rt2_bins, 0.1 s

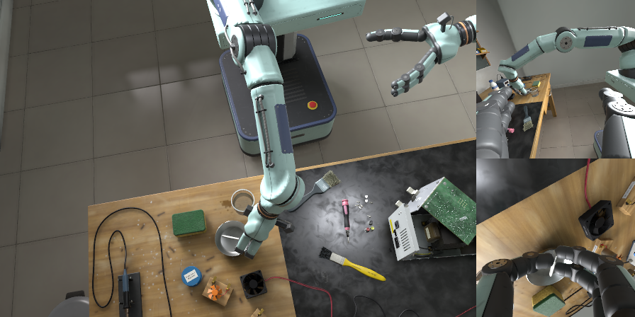R 847 -330 34, 17 -40 -90, 78 -51 37, 0, tips 0 -14 158, 15 8 160, -15 9 160. L 535 136 288, -2 -97 -23, -99 5 -11, 152, tips 0 92 177, 15 -91 178, -15 -91 178. Camera 1094 -330 1180, -40 3 -91, 24 97 -7

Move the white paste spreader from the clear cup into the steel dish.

0 128 128 128 128 128 128 246 128 126 128 128 130 128 128 130 128 128 128 128 128 128 128 0 128 128 128 128 128 128 128 128 128
